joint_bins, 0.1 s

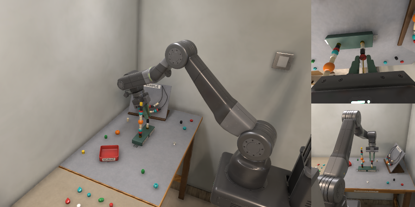R joints 11 61 56 -5 88 -11, 596 -192 109, -42 0 -91, 1 -100 -1, 20. Torso joints 443. Base. Camera 162 775 748, 33 -82 -47, -91 -40 5

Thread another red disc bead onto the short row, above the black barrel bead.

128 128 128 128 128 128 36 128 128 128 128
